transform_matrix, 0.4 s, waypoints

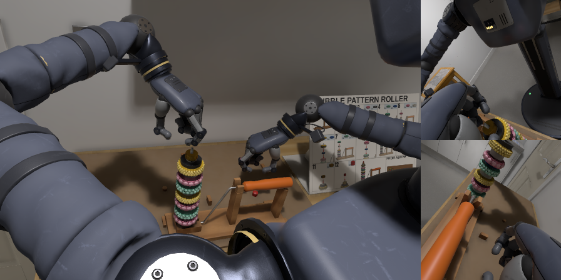R 498 -123 115, -10 7 -99, 21 98 5, 16, tips 18 25 106, 17 69 108, 6 43 75, -10 41 66, -22 39 59. L 442 119 291, -14 -1 -99, 71 69 -11, 20, tips 17 -23 106, 17 -71 107, 7 -43 74, -10 -41 65, -22 -40 58. Base. Camera -45 266 670, 74 -33 -58, -33 -94 11
right matrix: -0.973 0.206 -0.099 0.498 0.200 0.977 0.069 -0.123 0.111 0.047 -0.993 0.115; gripper: 0.016; thumb: 0.018 0.025 0.106; index: 0.017 0.069 0.108; middle: 0.006 0.043 0.075; ring: -0.010 0.041 0.066; little: -0.022 0.039 0.059
left matrix: -0.687 0.713 -0.140 0.442 0.721 0.693 -0.012 0.119 0.089 -0.109 -0.990 0.291; gripper: 0.020; thumb: 0.017 -0.023 0.106; index: 0.017 -0.071 0.107; middle: 0.007 -0.043 0.074; ring: -0.010 -0.041 0.065; little: -0.022 -0.040 0.058
base: 0.000 0.000 0.000

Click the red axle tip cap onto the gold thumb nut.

right matrix: -1.000 -0.027 -0.011 0.513 -0.027 1.000 0.006 -0.146 0.011 0.006 -1.000 0.068; little: -0.021 0.039 0.059
left matrix: -0.861 0.467 -0.201 0.442 0.485 0.873 -0.053 0.136 0.151 -0.143 -0.978 0.291; gripper: 0.019; middle: 0.007 -0.043 0.073; ring: -0.010 -0.040 0.066; little: -0.022 -0.040 0.059
